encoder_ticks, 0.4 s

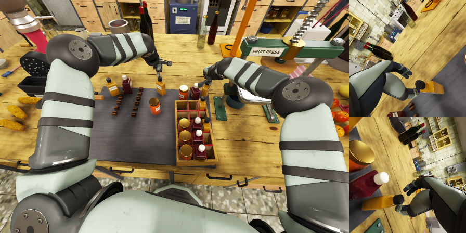R joints 111 1 46 60 32 1 -50, 711 -38 150, 26 -17 -95, 88 44 17, 36, tips 13 15 105, 20 63 106, 5 63 105, -9 34 55. L joints 122 17 34 67 38 -12 -23, 684 230 171, 0 0 -100, -99 -15 0, 36, tips 13 -15 104, 20 -63 106, 6 -64 105, -8 -34 55. Torso joints 719. Base. Head 13 56. Camera 126 17 620, 55 12 -83, 22 -98 0
3315,2059,2566,2725,2414,2064,1484,36,13,15,105,20,63,106,5,63,105,-9,34,55,3433,2241,2431,2812,2476,1914,1781,36,13,-15,104,20,-63,106,6,-64,105,-8,-34,55,719,0,0,2048,2193,2681

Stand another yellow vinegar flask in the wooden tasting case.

3299,2058,2560,2725,2402,2077,1485,25,13,21,105,20,57,106,5,58,105,-9,34,55,3433,2241,2431,2813,2476,1914,1781,36,13,-15,104,20,-64,106,6,-63,106,-8,-34,55,719,0,0,2048,2192,2681
